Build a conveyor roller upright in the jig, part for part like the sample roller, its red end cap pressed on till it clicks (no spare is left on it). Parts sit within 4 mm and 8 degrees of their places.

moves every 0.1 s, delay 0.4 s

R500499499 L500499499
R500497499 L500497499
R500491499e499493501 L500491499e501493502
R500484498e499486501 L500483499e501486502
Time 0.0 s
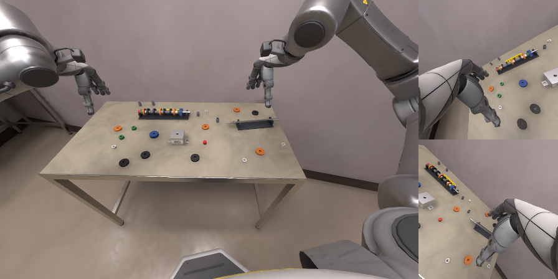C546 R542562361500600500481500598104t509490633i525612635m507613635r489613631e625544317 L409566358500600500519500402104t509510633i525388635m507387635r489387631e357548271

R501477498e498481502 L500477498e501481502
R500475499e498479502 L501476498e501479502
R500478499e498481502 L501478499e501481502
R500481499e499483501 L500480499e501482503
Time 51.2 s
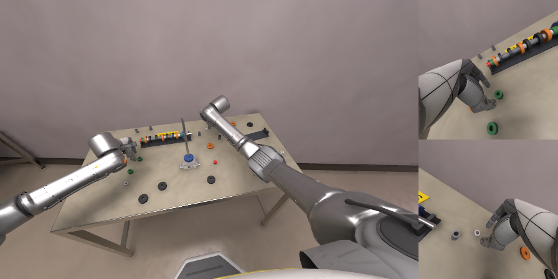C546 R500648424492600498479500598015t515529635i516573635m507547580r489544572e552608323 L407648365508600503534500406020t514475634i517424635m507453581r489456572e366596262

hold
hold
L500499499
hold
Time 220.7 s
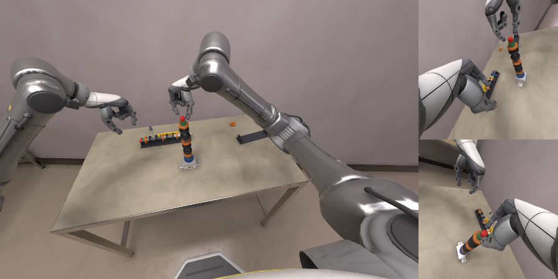C546 R477579358495600493417500555016t515528635i517574635m507546579r489543571e568585336 L427587349508600495445500416024t514477634i517421635m507453580r489457571e367586272

R503501498
R501503499
R501505499
R501505499
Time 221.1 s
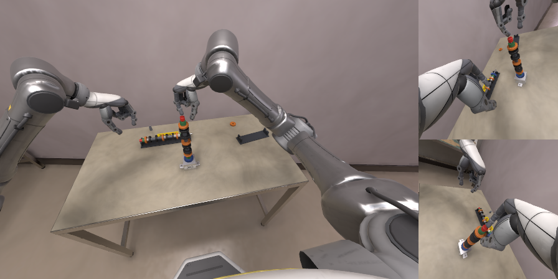C546 R482578356495600493417499555016t515528635i517574635m507547580r489543571e571585336 L427586349508600495445500416024t514477634i517421635m507453580r489457571e366586272

R501506499
R501507499 L501499500
R501508499
Ri499502501
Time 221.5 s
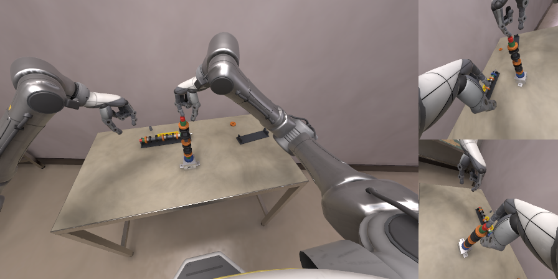C546 R482579355495600493417499555015t515528635i517573635m507547580r489543571e572586335 L427587349508600495445500416024t514477634i517421635m507453580r489457571e367586272

R501507499499499498500
Ri499504502
hold
Ri499505502
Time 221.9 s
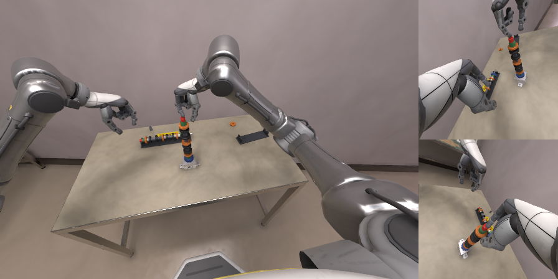C546 R482580356493600494417498555015t515528635i517571634m507547580r489543571e573587335 L427587349507600495445500416024t514477634i517421635m507453580r489457571e367586273

R502505500i499506502
R501501500
R498498501i499506501
R495494502
R491495504i499502500
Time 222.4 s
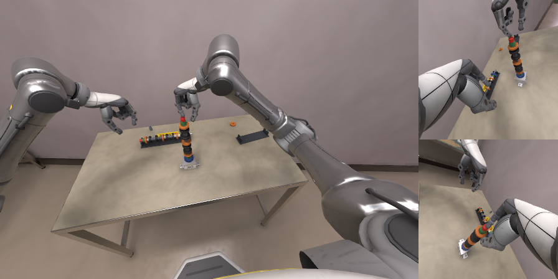C546 R482579356494600494416498555015t515528635i517571635m507547580r489543571e573587336 L427586349507600495445500416024t514477634i517421635m507453580r489457571e367586273

R488499505i500498499
R491506504i501496499
R496511501
R500511500
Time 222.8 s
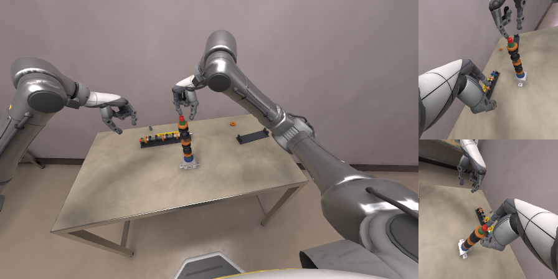C546 R480578356495600493416500555018t515528635i516578637m507547580r489543571e571585336 L427586349508600495445500416024t514477634i517421635m507453580r489457571e367586272

R501508499
R501505499
hold
hold
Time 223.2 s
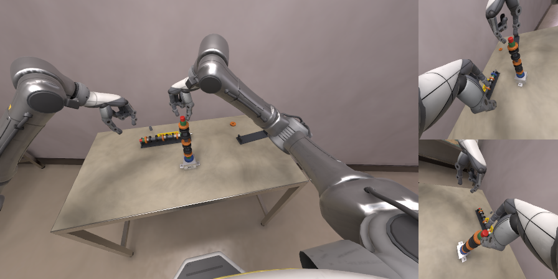C546 R477581358496600493416500554016t515528635i517574636m507547580r489543571e568585336 L427586349508600495445500416024t514477634i517421635m507453580r489457571e367586272

Rt501503500i500497500
Rt501506500i500494500
hold
Rt501505500i500494500
Rt501505500i500494500
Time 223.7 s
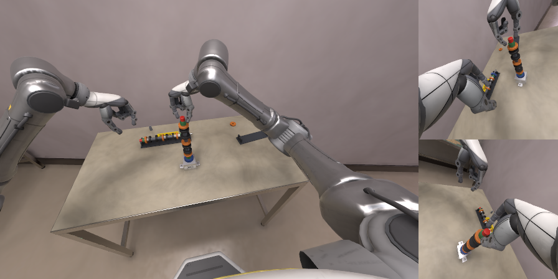C546 R476583358495600493416500555016t515528635i517574636m507547580r489543571e569587335 L427586349508600495445500416024t514477634i517421635m507453580r489457571e367586272

Rt501505500i501494500
Rt500502499i500497499
Rt501508497i502491497m500500499r500500499
Rt501515495i502485495m500500496r500500497
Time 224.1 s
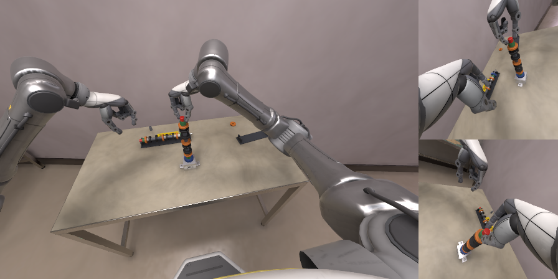C546 R476583358495600493416500555006t516534635i517567636m507547580r489543571e569587336 L427586349508600495445500416024t514477634i517421635m507453580r489457571e367586272

Rt502518494i503483494
Rt502517494m500500496r500500497
R501497499t502518494i503483494m500500497r500500497
R501496499t501518494m500500497r500500497
R501495499t501518495m500500497r500500497
